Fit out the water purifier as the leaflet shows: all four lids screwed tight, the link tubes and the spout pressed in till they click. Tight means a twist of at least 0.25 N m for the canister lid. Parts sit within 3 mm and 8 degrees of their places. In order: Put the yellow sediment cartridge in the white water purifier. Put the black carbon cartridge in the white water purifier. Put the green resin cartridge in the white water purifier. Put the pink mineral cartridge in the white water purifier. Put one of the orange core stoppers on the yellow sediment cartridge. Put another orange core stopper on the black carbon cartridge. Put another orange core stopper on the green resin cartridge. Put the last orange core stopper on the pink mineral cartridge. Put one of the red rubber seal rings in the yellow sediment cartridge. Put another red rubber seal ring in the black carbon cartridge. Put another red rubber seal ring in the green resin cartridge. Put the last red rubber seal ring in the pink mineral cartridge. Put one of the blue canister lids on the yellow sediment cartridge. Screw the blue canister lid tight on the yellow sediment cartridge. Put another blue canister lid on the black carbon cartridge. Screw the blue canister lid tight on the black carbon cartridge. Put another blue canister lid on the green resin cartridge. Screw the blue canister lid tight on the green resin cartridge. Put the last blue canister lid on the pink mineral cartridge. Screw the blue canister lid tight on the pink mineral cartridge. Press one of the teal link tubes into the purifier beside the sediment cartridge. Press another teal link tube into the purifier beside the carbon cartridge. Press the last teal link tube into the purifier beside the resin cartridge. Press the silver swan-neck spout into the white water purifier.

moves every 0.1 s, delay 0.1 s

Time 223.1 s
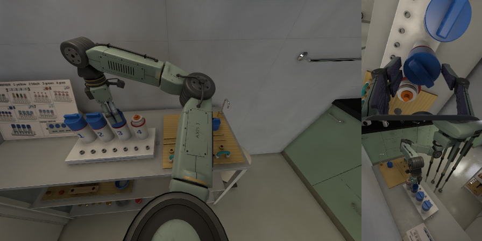C545 R421590351500600500443500582073e506553334 E495545

R500500500500448500500e500497499
R500500500500447500500e500497499
R500499500500447500500e499503501
R499500500500446500500e500500500
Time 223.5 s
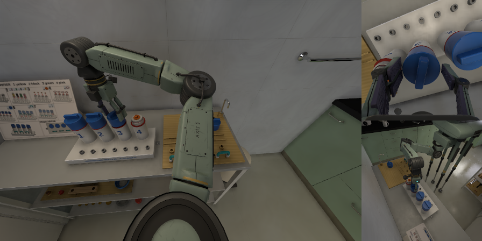C545 R421590351500600500401500516073e507552334 E495545

R500501500500448500500e500500500
R501500500500459500500
R500500500500480500500
hold
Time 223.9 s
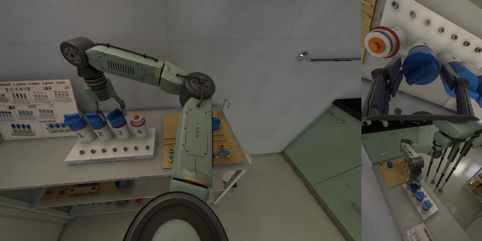C545 R421590351500600500414500449073e506554335 E495545

hold
R500499500500500500460
R500500500500500500460
R500500500500500500460
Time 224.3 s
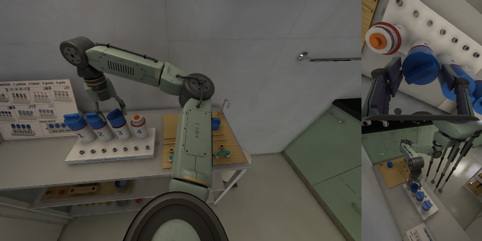C545 R421590351500600500419500441073e506554335 E495545

R500500500500500500460
R499500499500500500490
R499500499500500500490
R499500499500500500490
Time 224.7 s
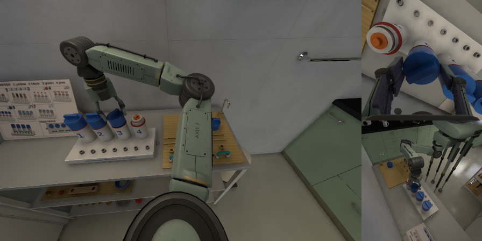C545 R421590351500600500419500441066e506554335 E495545

hold
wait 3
R499500499500523500500e503492497
R499501499500545501500
R499501499500552501500e503487495
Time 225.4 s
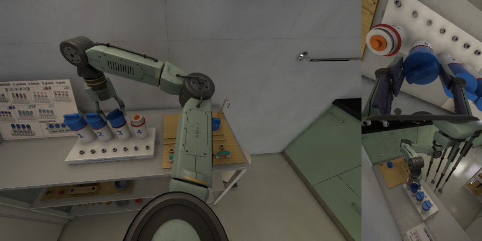C545 R421590351500600500416500445065e506553334 E495545

R499501499500553500500
R499501499500553500500e502486494
R499501499500554501500e502483493
R499501499500553501500
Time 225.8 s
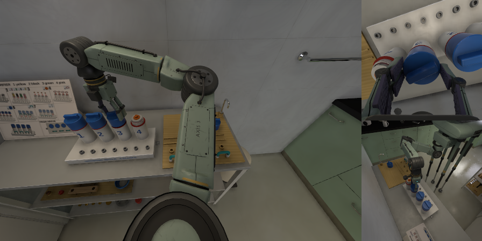C545 R421590351500600500405500531065e507547332 E495545

R499501499500553501500e501498499
R499501499500553501500
R499501499500553501500e500502501
R499501499500553501500
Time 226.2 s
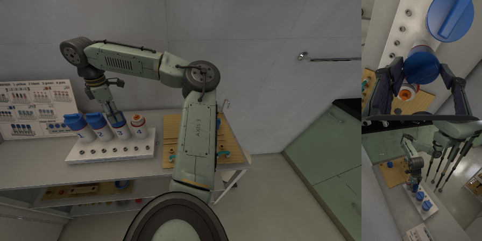C545 R421590351501600500457500590065e507543330 E495545

R499501499500554501500e501502501
R499501499501553500500e500503501
R499501499501553500500
R499501499501553500500e500502501
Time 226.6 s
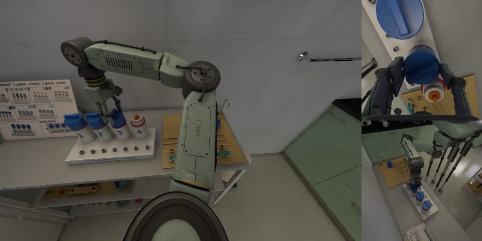C545 R421590351500600500536500593065e507544331 E495545

R499501500501553500500
R499501500501553500500e500501501
R499501500501554500500
R499501500500553500500e499499500
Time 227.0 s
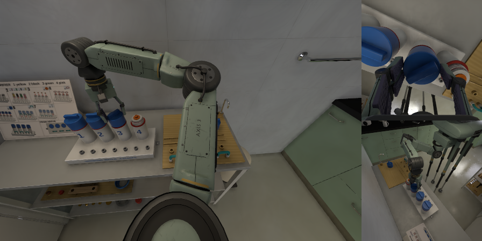C545 R421591351500600500592500539065e508545331 E495545

R499501500500553500500e498500500
R499501500500553499500e499498499
R499501500500552499500e498502501
R499501500500554499500
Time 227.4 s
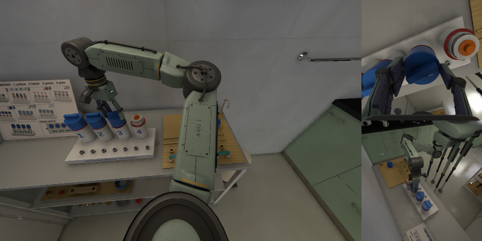C545 R421591351500600500595500470065e508544330 E495545

R499501500500552500500
R499501500500552500500e499497499
R499501500500549500500
R499501500500531500500
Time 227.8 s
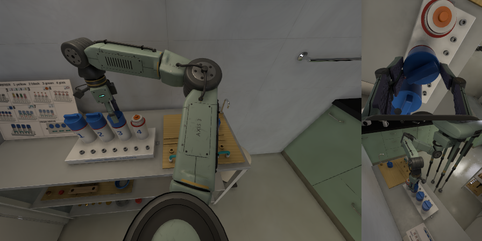C545 R421591351500600500535500406065e508543330 E495545

R499501500500510500500
hold
hold
R499500500500500500514
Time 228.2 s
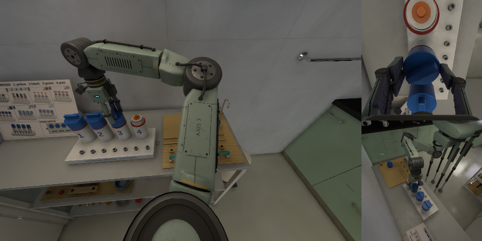C545 R421591351500600500508500400065e508542329 E495545

R499500500500500500507
hold
hold
R501500500500488500500
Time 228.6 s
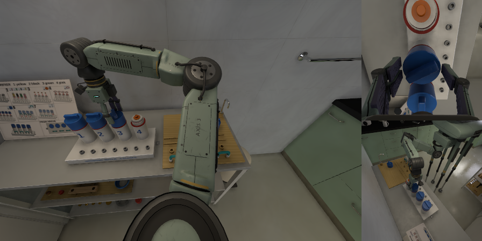C545 R421591351500600500508500400073e508541329 E495545

R500500500500467500500
R500501500500454500500
R500501500500449500500e498515507
R500500500500449499500
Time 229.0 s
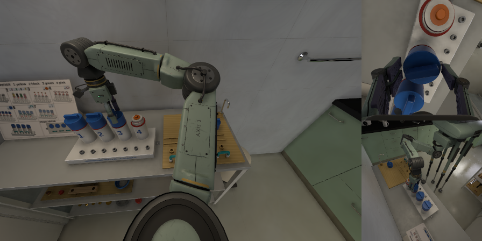C545 R421591351500600500548500412073e508546331 E495545

R500500500500449499500e497513505
R500500500500449500500
R500500500500448500500e498512504
R500500500500448500500e499499500
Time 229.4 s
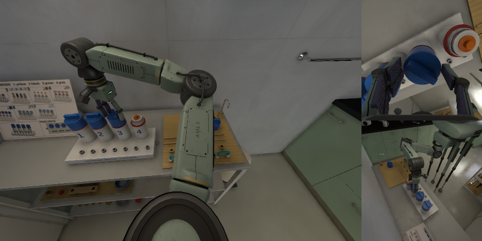C545 R421591351500600500596500471073e507552334 E495545

R500500500500450499500e500496499
R500500500500450500500
R500501500500448500500e500500500
R500501500500449500500e501495498
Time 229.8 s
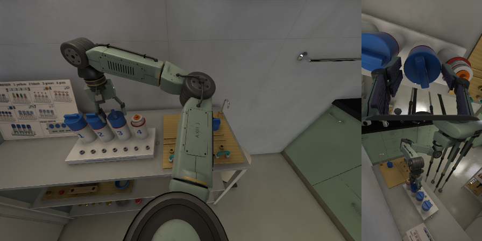C545 R421591351500600500588500548073e506554335 E495545

R500499500500450500500
R500500500500449500500e500499500
R500501500500449500500e501494498
R500499499500449500500
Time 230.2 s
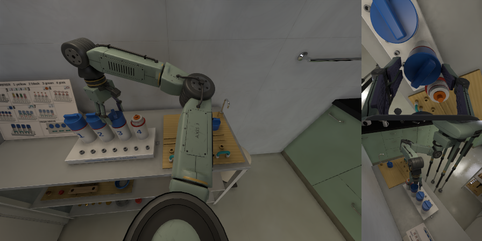C545 R421591351500600500528500596073e507553334 E495545

R500500500500449500500e500500500
R500501501500450500500e501494498
R500499500500449500500
R500500500500449500500e500500500
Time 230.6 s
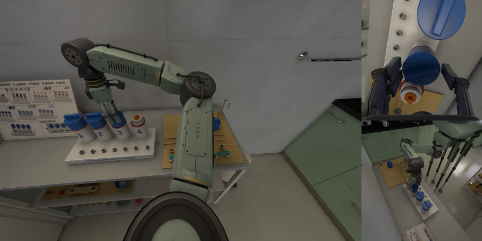C545 R421591351500600500453500588073e507553334 E495545

R500501500500449500500e501496499
R501499500501448500500
R500500500500449500500e500500500
R500501500500449500500e501495498
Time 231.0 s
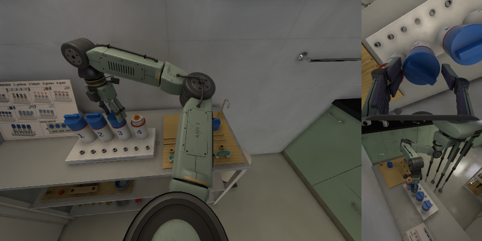C545 R421591351500600500404500529073e506554335 E495545

R500499500500449500500
R500500500500449500500e500500500
R500501500500449500500e501494498
R500499500500461500500
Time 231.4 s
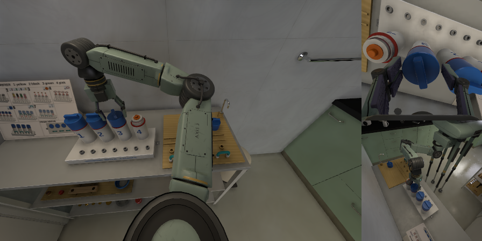C545 R421591351500600500408500461073e506554334 E495545

R500500500500481500500
hold
hold
R500499500500501500460
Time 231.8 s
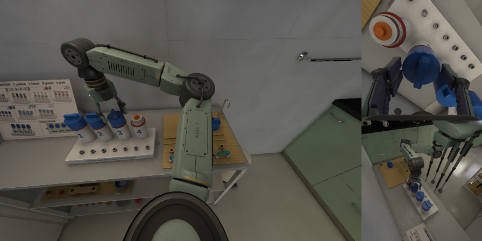C545 R421591351500600500434500425073e506554334 E495545

R500500500500500500460
R500500500500500500460
R499500499500500500460
R499500499500500500490
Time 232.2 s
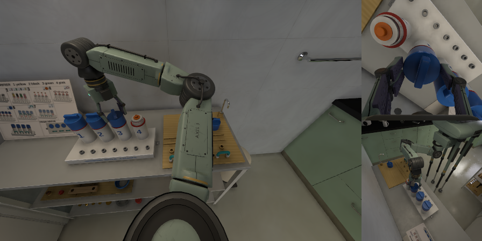C545 R421591351500600500434500425066e506554334 E495545

R499500499500500500490
R500500499500500500490
hold
hold
hold
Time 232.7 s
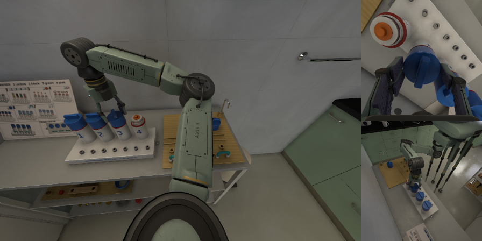C545 R421591351500600500434500425065e506554334 E495545

hold
R499500499500523500500e502492497
R499501499500546500500
R499501499500554500500e503487495
R499501499500555501500e502484494
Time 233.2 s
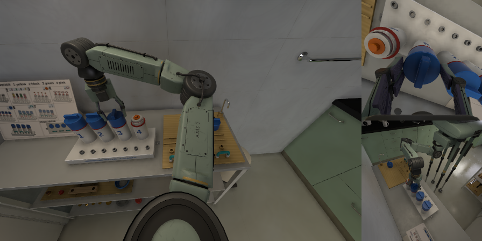C545 R421591351500600500408500460065e507551334 E495545

R499501499500556500500
R499501499500555500500e502485493
R499501499500554501500e501494497
R499501499500554501500
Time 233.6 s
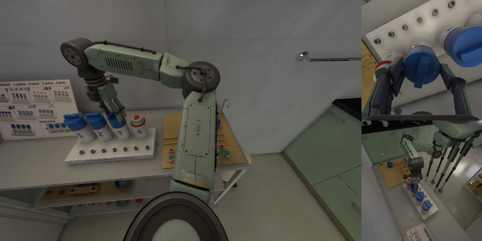C545 R421591351500600500406500533065e507545331 E495545

R499501499500555501500e500501501
R499501499500554501500
R499501499500554501500e501498499
R499501499500554501500e500505502
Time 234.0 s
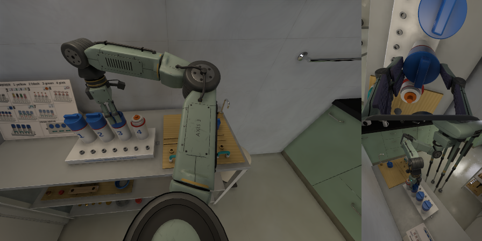C545 R421591351501600500471500596065e508544331 E495545

R499501499501554501500
R498501499501554500500e500501500
R498501500501554500500
R499501500501555500500e500499500
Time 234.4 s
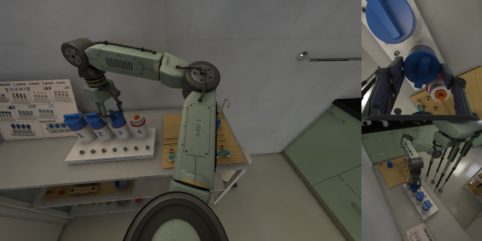C545 R421591351501600499552500586065e507544331 E495545

R499501500501554500500e501500500
R499501500501554500500e500502501
R499501500501555500500e499502501
R499501500501554500500
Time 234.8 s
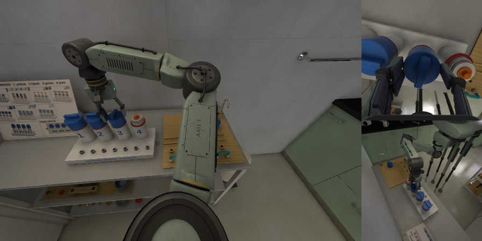C545 R421591351500600499598500520065e508545331 E495545

R499501500501555499500e499500500
R499501500500554499500
R499501500500555500500e498501501
R499501500500553500500
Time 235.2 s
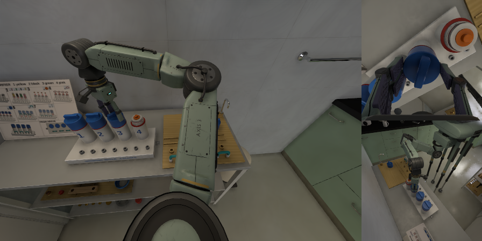C545 R421591351500600500580500440065e508544330 E495545

R499501500500541500500
R499501500500527500500
R499500500500517500500
R499500500500512500500
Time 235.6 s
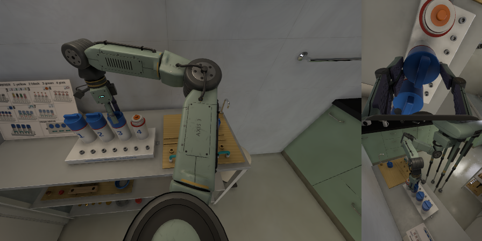C545 R421591351500600500540500409065e508542330 E495545

R500500500500507500500
hold
hold
R500500500500502500514
R500500500500502500508
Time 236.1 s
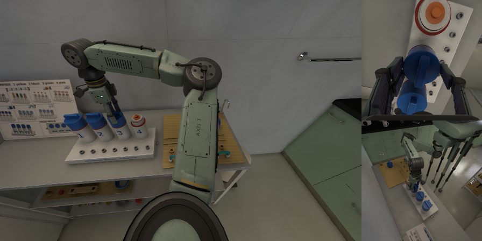C545 R421591351500600500532500405065e508542329 E495545

hold
hold
R500495500
R500486500
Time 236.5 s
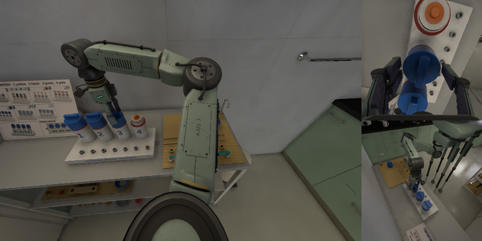C545 R421591351500600500530500405073e508542329 E495545

R503477500500501500460
R510471502500501500460
R522474505500501500462
R537486507500502500500e528494490
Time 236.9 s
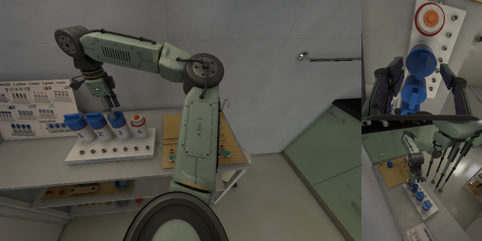C545 R423582351500600500529500404063e509538328 E495545

R547498509500502500500e538500489
R551504510499502500500e541505488
R552509510499503499500
R552510510500504499500
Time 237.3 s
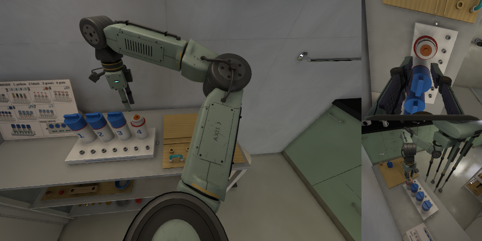C545 R442579355499600500526500404032e524538323 E495545

R550510510500503500500
R552511510500503500500e536510482
R553511510500504499500e534509480
R551511510500504499500e530510481
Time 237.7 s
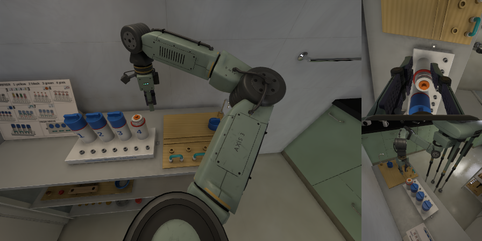C545 R462583359499600500522500402032e542543315 E495545

R550511510499503499500e528511481
R551510510499503499500e526512481
R552510510500504500500e525511479
R551510510500504500500e522510480
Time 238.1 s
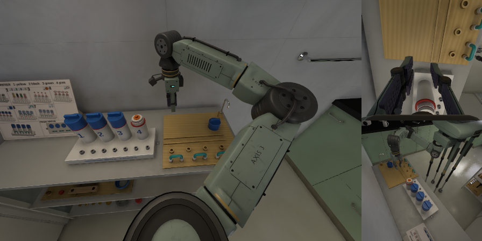C545 R488589364500600500516500401032e555548307 E495545

R551510510500504499500e519510481
R550511510500503499500e517510482
R551511510500503499500e515510484
R552510510500503500500e514510484
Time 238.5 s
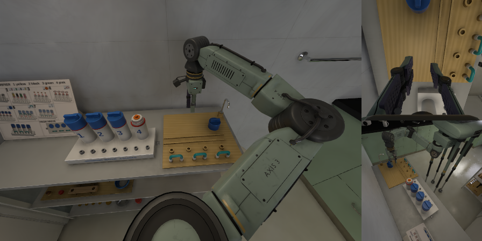C545 R510593368500600500510500401032e564553298 E495545

R551511510500503500500e512510486
R549511510e509509489
R544514509501502499500e508509491
R532519506501502499500e507511493
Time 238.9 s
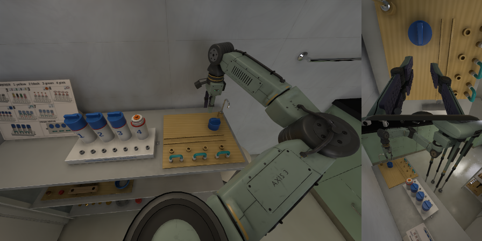C545 R533598372499600499506499400032e569558292 E495545

R519520503e505510496
R507516502
R501510501
R499505500
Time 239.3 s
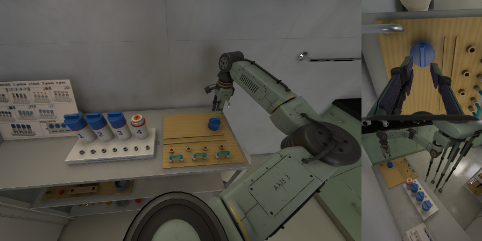C545 R543606374500600500505500400032e571562290 E495545

R500502500
hold
hold
hold
R500506499500499500500
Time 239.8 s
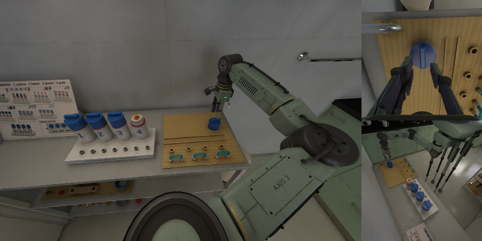C545 R543607374500600500505500400032e571563290 E495545

R501512499500498500500
R502517499500498500500
R502520499500498500500
R501520499
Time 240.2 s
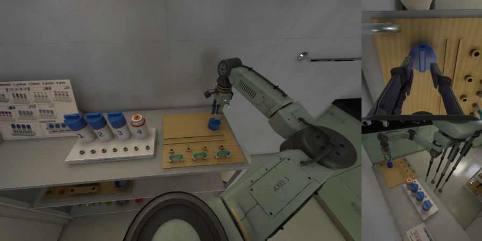C545 R543612374500600500507500400032e572566290 E495545

R500518500500499500500e501506500
R500512500
R500506500
R500504500
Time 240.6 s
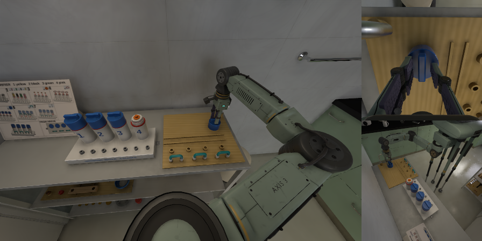C545 R543619374500600500509500400032e573569289 E495545

hold
hold
R500499500500500500468
hold
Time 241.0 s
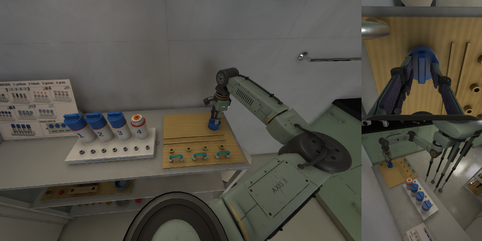C545 R543620374500600500509500400032e573569289 E495545

hold
hold
hold
hold
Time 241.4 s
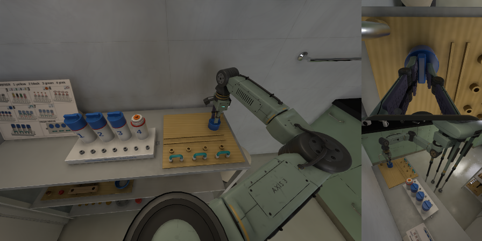C545 R543620374500600500509500400014e573569289 E495545

hold
hold
hold
hold
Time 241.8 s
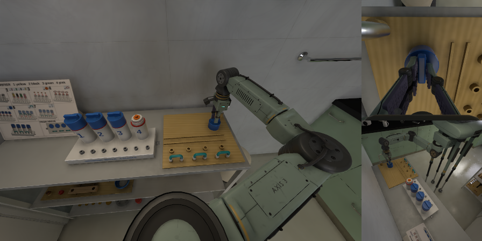C545 R543620374500600500509500400013e573569289 E495545

R499491499500499500500
R496481499500496500500
R485472497500488500500
R472467495500478500500
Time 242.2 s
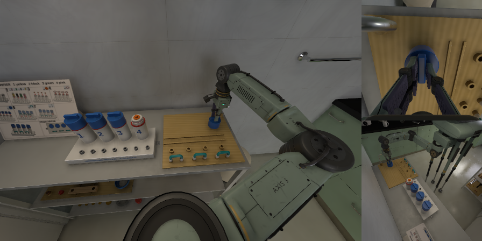C545 R543616374500600500511500401013e573568289 E495545

R463467492499470500500e492480507
R459471491499466500500e489471507
R456474491500462500500e488475509
R456476491500458500500e488488514
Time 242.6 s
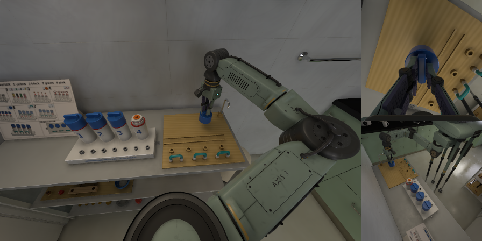C545 R525601370501600500557500418013e569558292 E495545

R454476490499454500500e487494518
R454476490499453500500e484491519
R455476491499451500500e482482515
R457477491499451501500e481485516
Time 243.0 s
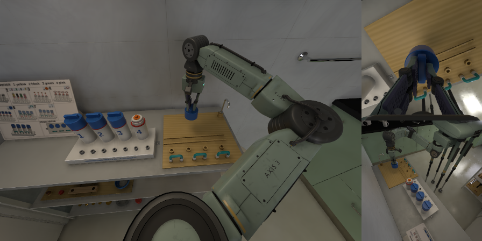C545 R505590366501600500597499475013e563554299 E495545

R457477491500451501500e481494520
R457477491500451500500e478498524
R456477491500452500500e474497525
R455476491499452500500e472485518
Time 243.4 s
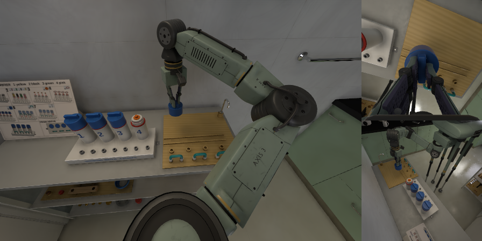C545 R488581362500600500592499540013e554549308 E495545

R455476490500453500500e470481516
R455476490500455501500e468489519
R455476491500458501500e465495521
R455477491500461500500e461494521
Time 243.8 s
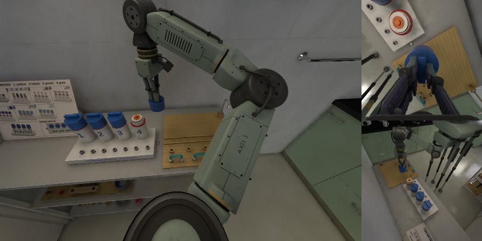C545 R466569357500600500535500594013e541543316 E495545

R457480491500467500500e463494517
R461486491500474500500e467495513
R469495493500481500500e474499510
R478503496500487500500e484503508
